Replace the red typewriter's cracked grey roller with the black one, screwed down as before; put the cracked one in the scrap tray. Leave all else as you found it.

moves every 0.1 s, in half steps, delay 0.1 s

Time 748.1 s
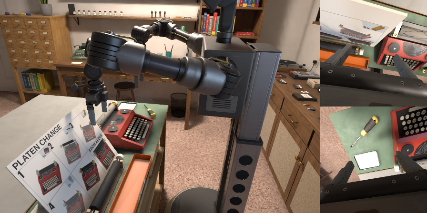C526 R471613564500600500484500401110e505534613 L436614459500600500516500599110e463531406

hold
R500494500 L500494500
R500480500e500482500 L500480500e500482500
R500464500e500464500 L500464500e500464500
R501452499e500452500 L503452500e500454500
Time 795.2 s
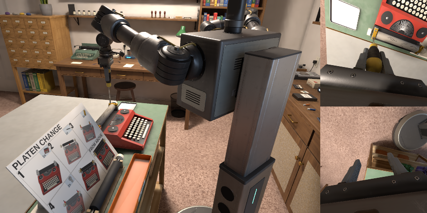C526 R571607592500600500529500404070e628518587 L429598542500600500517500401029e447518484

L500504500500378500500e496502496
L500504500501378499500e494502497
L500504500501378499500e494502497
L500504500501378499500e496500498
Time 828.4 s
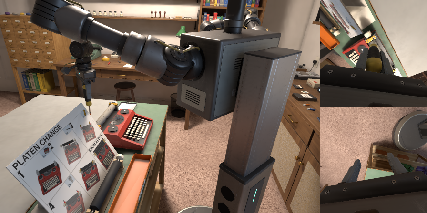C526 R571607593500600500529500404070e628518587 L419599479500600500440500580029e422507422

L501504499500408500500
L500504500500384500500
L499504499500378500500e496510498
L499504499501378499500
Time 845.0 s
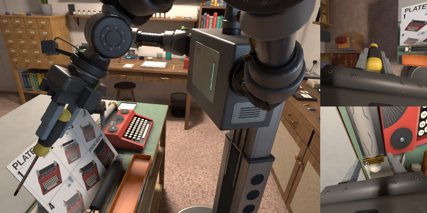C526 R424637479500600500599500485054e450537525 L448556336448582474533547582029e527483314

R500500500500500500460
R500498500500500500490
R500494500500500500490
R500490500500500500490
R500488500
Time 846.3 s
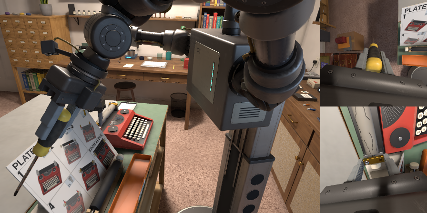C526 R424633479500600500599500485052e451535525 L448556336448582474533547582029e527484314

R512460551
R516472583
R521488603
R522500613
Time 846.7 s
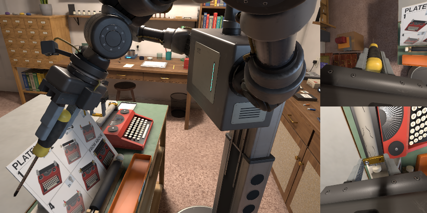C526 R427626494500600500599500485052e456529540 L448556336448582475533547582029e527484314

R522502613e546496588
R522500610
R524498606
R524498609
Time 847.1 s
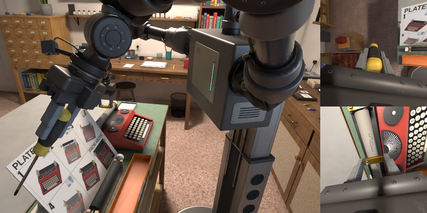C526 R432627518500600500599500485052e467529559 L448556336448582474533547582029e527484314

R522500610
R522500613
R524500611
R522498610
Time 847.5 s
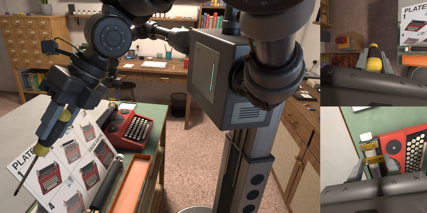C526 R436627538500600499599500485052e477531571 L448556336448582474533547582029e527484314

R522502610
R521518603
R522538597
R518566576e527542521
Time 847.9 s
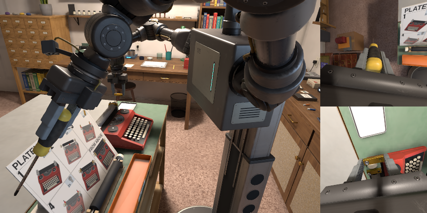C526 R440629560500600499599499485052e490534582 L448556336448582474533547582029e527484314

R515588557e515552511 Le500500500
R513598540
R510594532
R506576521
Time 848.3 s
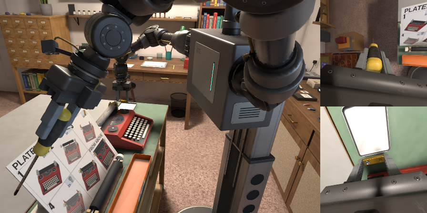C526 R444650573501600500599499485052e492546584 L448556336448582474533547582029e527484314

R505556514
R503542506
R501534501
R500528500
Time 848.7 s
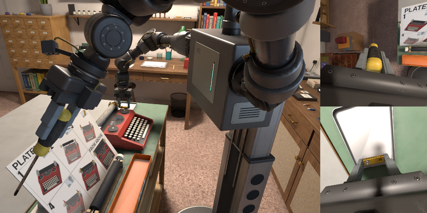C526 R444660575501600500599499485052e490550582 L448556336448582474533547582029e527484314

R501522499
hold
R500502500
hold
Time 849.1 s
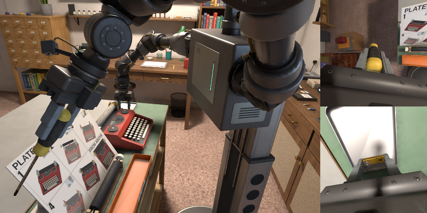C526 R444663575500600500599500485052e489552581 L448556336448582474533547582029e527484314

hold
hold
hold
R501500499500500500517
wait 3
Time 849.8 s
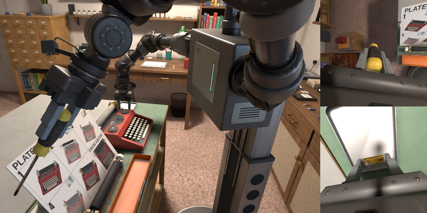C526 R444663575500600500599500485069e489552581 L448556336448582474533547582029e527484314

hold
hold
R500492500
R500480500
R499458496
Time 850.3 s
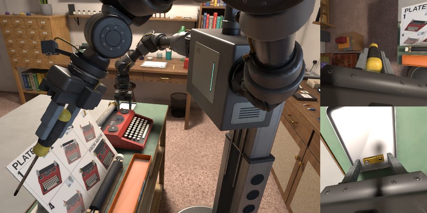C526 R444661575500600500599500485069e490551582 L448556336448582474533547582029e527484314

R496432490
R494412481
R493400474
R490394466e511460506
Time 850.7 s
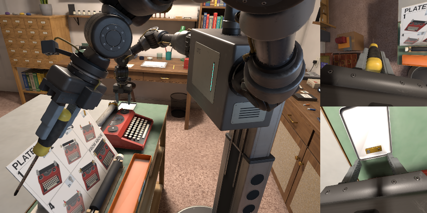C526 R443647572500600500599500485069e493546584 L448556336448582474533547582029e527484314

R488396457e499460499
R481414441e481466488
R474442418e459476473
R470470405e445480464
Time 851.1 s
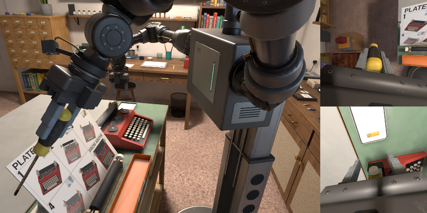C526 R440628562500600500599500485069e494539585 L448556336448581474533547582029e526483314

R471492407e442488458
R475504423e449494460
R484508447
R491502470
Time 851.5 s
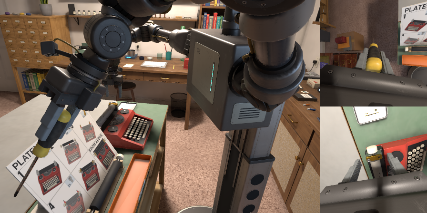C526 R434626543500600500599500485069e481536575 L448556336448582475533547582029e527484314

hold
hold
hold
hold
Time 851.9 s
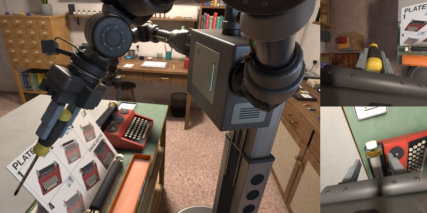C526 R434626542500600500599500485069e480536574 L448556336448581474533547582029e527484314

R500512500
R500524500
R500536500
R499544499
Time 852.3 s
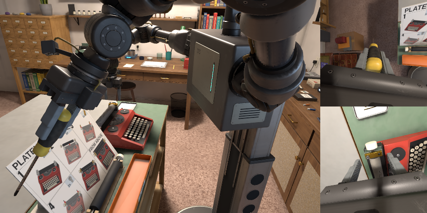C526 R434631542500600500599500485069e479538574 L448556336448582474533547582029e527484314

R499538499
R500528500
R503514500
hold
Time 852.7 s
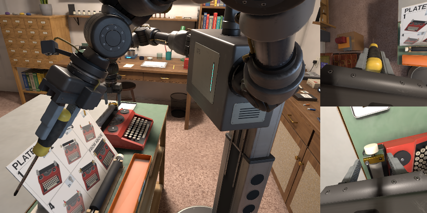C526 R434637542501600500599499485069e478541573 L448556336448582474533547582029e527484314

hold
R500500500500500500460
R500500500500500500460
R500500500500500500460
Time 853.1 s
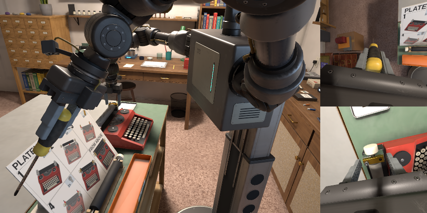C526 R434637542500600500599500485059e478541573 L448556336448582474533547582029e527484314

R500500500500500500460
R500498500500500500490
R500494500500500500490
R500490500500500500490
R500488500
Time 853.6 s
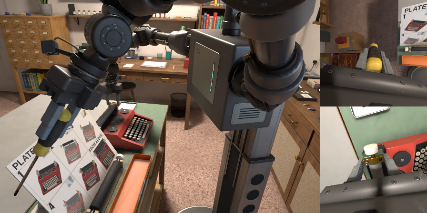C526 R434637542500600500599500485052e478541573 L448556336448582474533547582029e527484314

R501488499
R501492499
R500496500
hold
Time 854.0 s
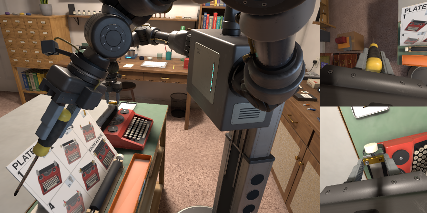C526 R434635542500600500599500485052e478540573 L448556336448582474533547582029e527484314

hold
hold
hold
R503486500
R503472506
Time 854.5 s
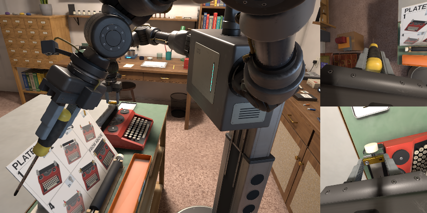C526 R434635542501600500599499485052e479540573 L448556336448582474533547582029e527484314

R509462527
R516460556
R526474585e555490542
R530492603e562498546
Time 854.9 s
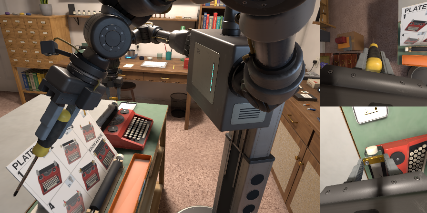C526 R436627549500600500599500485052e486537580 L448556336448582474533547582029e527484314

R531516605e558510542
R530536600
R524564582
R517584563
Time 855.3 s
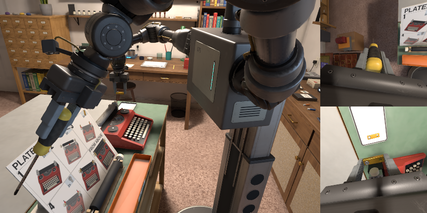C526 R442630569501600499599499485052e495539585 L448556336448581474533547582029e526483314

R512594549
R511594541
R510578532
R508560520
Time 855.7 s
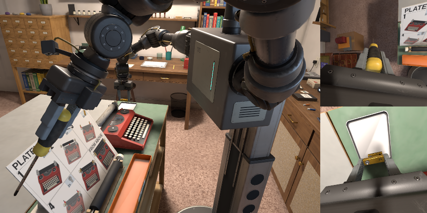C526 R445652581501600500599499485052e494548585 L448556336448582474533547582029e526483314

R502544509
R501534501
R500526500
R500522500
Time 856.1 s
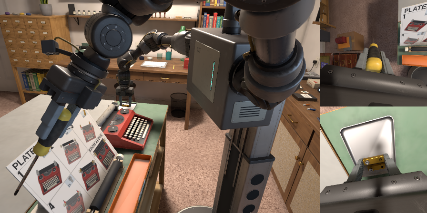C526 R446661583501600500599499485052e492551583 L448556336448582474533547582029e526483314

R501514499
hold
hold
hold
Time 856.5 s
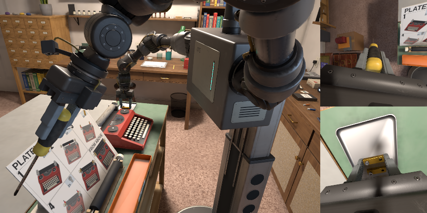C526 R446663583500600500599500485052e492552583 L448556336448582474533547582029e526483314

hold
hold
R500500500500500500517
hold
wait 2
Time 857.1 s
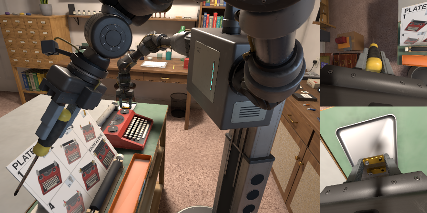C526 R446663583500600500599499485067e492552583 L448556336448582474533547582029e526483314

hold
hold
R500492500
R500480500
R499458496
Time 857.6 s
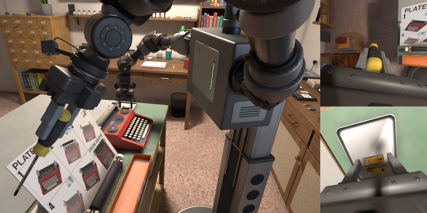C526 R446661583501600500599499485069e492551583 L448556336448582474533547582029e526483314

R498432489
R494412479
R490400466
R489398459
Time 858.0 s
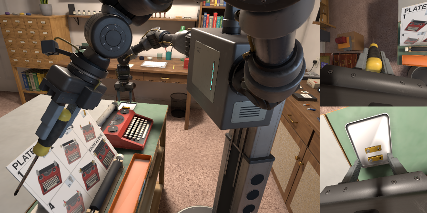C526 R444644579500600500599500485069e497545586 L448556336448581474533547582029e526483314

R486398453
R484406441500500500488
R480422426
R478442409e457464471
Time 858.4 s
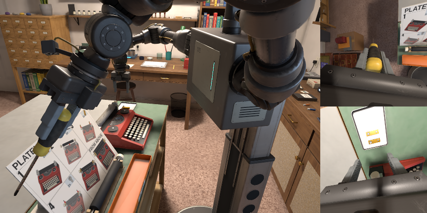C526 R441625567499600500599501485060e496540586 L448556336448581474533547582029e526483314

R473462397e441458459
R472470393e438458454
R475476390e437468449
R476478397e440472447
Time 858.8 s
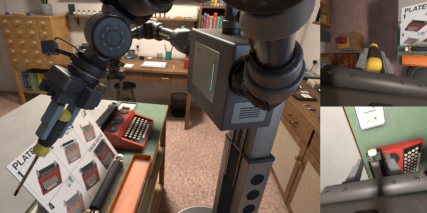C526 R436619548500600500599500485057e487533580 L448556336448582474533547582029e527484314

R477480404e444468445
R482482424e457466450
R488488446e470480465
R494494470
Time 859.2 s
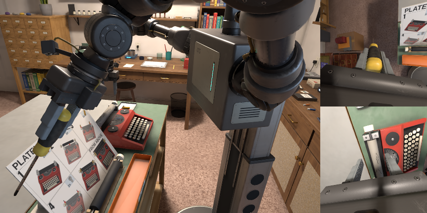C526 R432615528500600500599500485057e474526567 L448556336448582474533547582029e527484314

hold
R500500500
hold
hold
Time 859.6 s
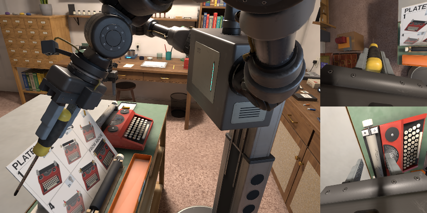C526 R431615527500600500599500485057e473526566 L448556336448581474533547582029e526483314

R499506493
R498514483
R494530467
R492544453
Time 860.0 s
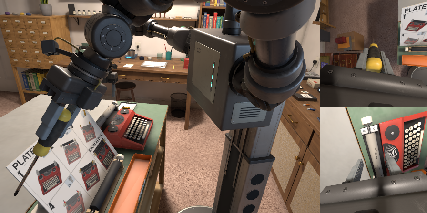C526 R431618524500600500599500485057e471527564 L448556336448581474533547582029e526483314

R490554442
R490558439
R492558450
R495554472
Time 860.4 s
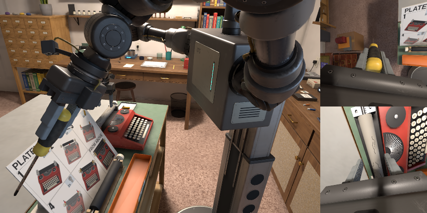C526 R429628513500600500599500485057e465532556 L448556336448582474533547582029e526483314

R499552487
R500550497e491522487
R500540500e495518494
R500528500e497514497
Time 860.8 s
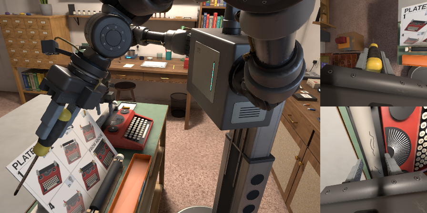C526 R429640510500600500599500485057e461539551 L448556336448581474533547582029e526483314

R501514499
hold
hold
R500500500500500500460
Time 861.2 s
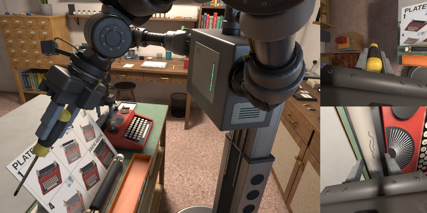C526 R429642510500600500599500485057e461540551 L448556336448582474533547582029e527484314

R500500500500500500460
R500500500500500500460
R500500500500500500460
R500500500500500500460
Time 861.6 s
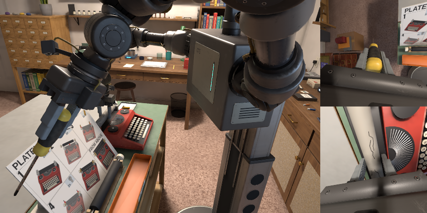C526 R429642510500600500599500485035e461540551 L448556336448582474533547582029e527484314

hold
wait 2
R500488500
R500476500
R500458500
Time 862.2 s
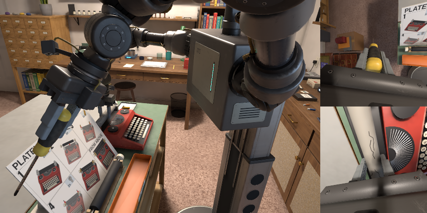C526 R429641510500600500599500485035e461539551 L448556336448582474533547582029e527484314

R507444499
R536440492
R567446484
R590464477
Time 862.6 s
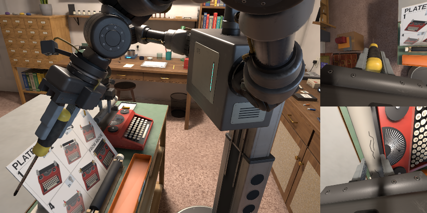C526 R431632510500600500599500485035e463534554 L448556336448582474533547582029e527484314

R599478466e507486507
R591492443e485490475
R575498420e466496442
R555504400e452502419
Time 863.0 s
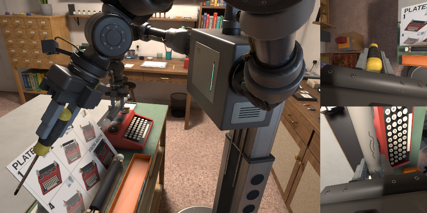C526 R450626502499600500599501484035e464531555 L448556337448581474533547582029e527484314

R538506391499500499500e450506399
R531508389e452504389
R531508389e459508382
R531508392e468508383
